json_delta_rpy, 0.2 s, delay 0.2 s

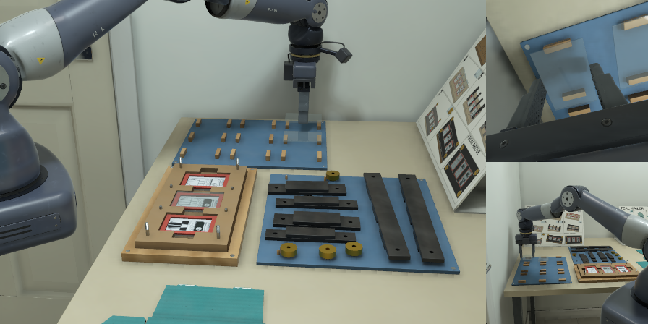R 721 92 33, -1 0 -100, -59 -81 0, 55. Base. Camera -37 -962 480, 46 80 -40, 86 -50 -2

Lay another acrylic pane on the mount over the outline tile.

{"arm": {"position": {"x": -34.3, "y": -17.8, "z": 9.2}, "grip": 0.47}}
